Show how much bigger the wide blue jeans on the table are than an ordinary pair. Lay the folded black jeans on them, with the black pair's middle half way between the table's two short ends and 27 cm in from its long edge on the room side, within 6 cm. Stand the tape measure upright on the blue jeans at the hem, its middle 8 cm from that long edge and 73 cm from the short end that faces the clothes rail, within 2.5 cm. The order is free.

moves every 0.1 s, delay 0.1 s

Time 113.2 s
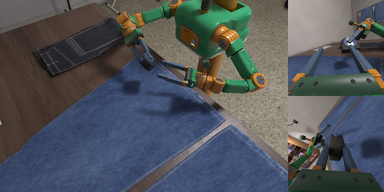C549 R505659436544537418428569493033e492664525 L518654419404482523521509597080e622677421

R502513528500493517500
R502513528500493517500
R503513529501492517500 L501500501
R502513529501492517500
R502513528500493517500
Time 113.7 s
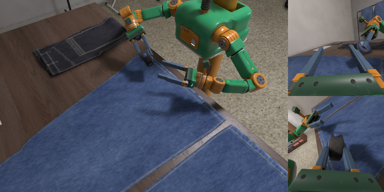C549 R506666451540551424412543482033e491664536 L518654419404482523521509597080e622677421

R502513528500493517500
R502513528501493517500
R501513528501492516500
R501513527501492516500
R501513523500494514500
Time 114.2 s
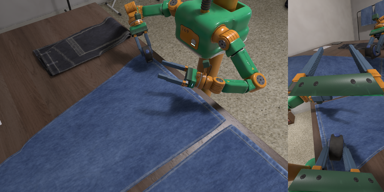C549 R506674465532562429406514470033e493664549 L518654419404482523521509597080e622677422

R501514518500495511500
R501515512500497507500
R501516507501498504500
R500515503
R500513501
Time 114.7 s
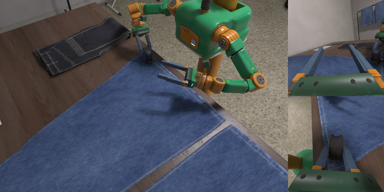C549 R506683472527567431407500463033e496666559 L518654420404482523521509597080e622677421

R501509501
R501505501
hold
R501504501501500500500
hold
hold
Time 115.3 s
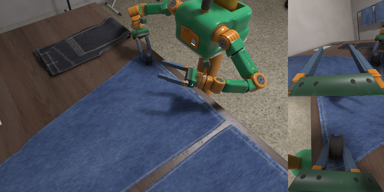C549 R506684472527566430407500464033e497666560 L518654420404482523521509597080e622677421

hold
Le497508503
Le493516506
Le490519508
Le488521510
